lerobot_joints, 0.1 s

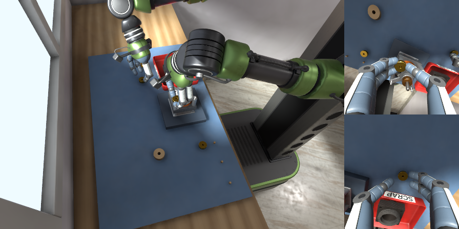R joints -1 25 57 36 -99 67, 582 -148 55, 0 0 -100, 42 -91 0, 31, tips 0 -25 145, 12 23 147, -12 23 146. L joints -17 5 97 32 -77 126, 503 29 125, 0 0 -100, 33 -94 1, 14, tips 0 16 144, 12 -16 146, -12 -16 146. Torso joints 700. Base. Camera 630 395 637, -17 -51 -84, -97 24 4
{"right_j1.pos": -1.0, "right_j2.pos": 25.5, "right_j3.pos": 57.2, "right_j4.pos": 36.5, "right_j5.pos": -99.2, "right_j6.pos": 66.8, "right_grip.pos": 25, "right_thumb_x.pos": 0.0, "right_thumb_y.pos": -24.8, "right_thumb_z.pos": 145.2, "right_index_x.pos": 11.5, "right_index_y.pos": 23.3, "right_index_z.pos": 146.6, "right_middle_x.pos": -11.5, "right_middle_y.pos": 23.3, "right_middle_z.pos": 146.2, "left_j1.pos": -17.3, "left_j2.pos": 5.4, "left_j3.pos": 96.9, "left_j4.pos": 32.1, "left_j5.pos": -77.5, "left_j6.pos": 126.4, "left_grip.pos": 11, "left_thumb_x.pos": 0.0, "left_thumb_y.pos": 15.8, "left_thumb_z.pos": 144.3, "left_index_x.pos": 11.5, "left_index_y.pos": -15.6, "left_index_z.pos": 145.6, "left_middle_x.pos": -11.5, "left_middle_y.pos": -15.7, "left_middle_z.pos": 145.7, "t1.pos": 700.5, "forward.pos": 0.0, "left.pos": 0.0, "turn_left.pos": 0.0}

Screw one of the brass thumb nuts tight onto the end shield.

{"right_j1.pos": -1.0, "right_j2.pos": 25.6, "right_j3.pos": 56.8, "right_j4.pos": 36.4, "right_j5.pos": -98.9, "right_j6.pos": 66.6, "right_grip.pos": 24, "right_thumb_x.pos": 0.0, "right_thumb_y.pos": -25.0, "right_thumb_z.pos": 145.1, "right_index_x.pos": 11.5, "right_index_y.pos": 23.5, "right_index_z.pos": 146.5, "right_middle_x.pos": -11.5, "right_middle_y.pos": 23.2, "right_middle_z.pos": 146.2, "left_j1.pos": -17.3, "left_j2.pos": 5.6, "left_j3.pos": 96.7, "left_j4.pos": 32.0, "left_j5.pos": -77.5, "left_j6.pos": 126.6, "left_grip.pos": 0, "left_thumb_x.pos": 0.0, "left_thumb_y.pos": 9.8, "left_thumb_z.pos": 142.3, "left_index_x.pos": 11.5, "left_index_y.pos": -10.2, "left_index_z.pos": 143.8, "left_middle_x.pos": -11.5, "left_middle_y.pos": -12.0, "left_middle_z.pos": 144.8, "t1.pos": 700.5, "forward.pos": 0.0, "left.pos": -0.1, "turn_left.pos": 0.0}
